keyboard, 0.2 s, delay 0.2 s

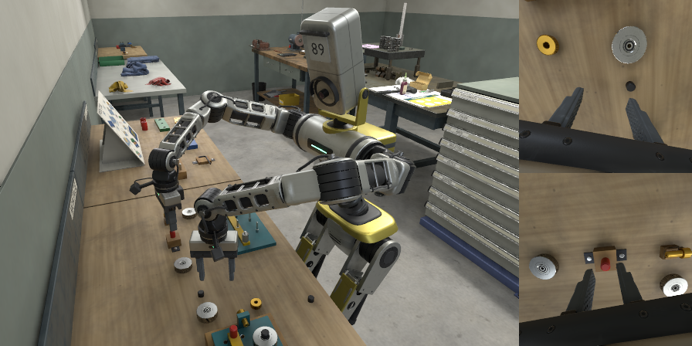R -269 614 901, 0 100 0, -48 0 87, 32. L -111 631 697, 0 100 1, -100 0 1, 64. Base. Camera 690, 0 44 90, 100 0 0

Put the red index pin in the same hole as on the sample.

L> a5 f4 s21 e2
